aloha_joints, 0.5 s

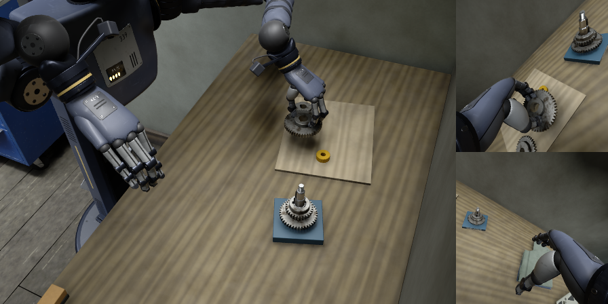R joints -4 131 29 116 111 -61 45, 462 -274 1149, 0 0 -100, 100 0 0, 96, tips 15 -12 123, 21 106 124, 4 106 125, -13 107 122, -28 104 102. L joints 72 59 -73 123 51 -79 64, 517 221 901, 0 0 -100, -100 -1 0, 39, tips 15 -19 124, 24 -73 125, 7 -73 125, -9 -41 57, -21 -41 52. Torso joints 614. Base. Camera 917 -568 1683, -45 53 -72, 80 60 -5
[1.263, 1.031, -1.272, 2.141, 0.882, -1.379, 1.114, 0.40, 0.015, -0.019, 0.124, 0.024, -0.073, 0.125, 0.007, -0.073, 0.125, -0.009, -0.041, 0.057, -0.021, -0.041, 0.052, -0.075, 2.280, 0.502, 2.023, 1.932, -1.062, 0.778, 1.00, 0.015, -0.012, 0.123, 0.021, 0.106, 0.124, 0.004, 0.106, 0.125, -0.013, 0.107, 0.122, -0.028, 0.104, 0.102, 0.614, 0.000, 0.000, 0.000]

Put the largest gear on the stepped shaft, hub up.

[1.415, 0.833, -1.263, 1.939, 1.110, -1.303, 0.749, 0.25, 0.017, -0.045, 0.118, 0.023, -0.058, 0.122, 0.006, -0.060, 0.121, -0.010, -0.042, 0.056, -0.021, -0.041, 0.052, -0.071, 2.279, 0.504, 2.020, 1.936, -1.066, 0.774, 1.00, 0.015, -0.012, 0.123, 0.021, 0.106, 0.124, 0.004, 0.106, 0.125, -0.013, 0.107, 0.122, -0.028, 0.104, 0.102, 0.612, 0.000, 0.000, 0.000]
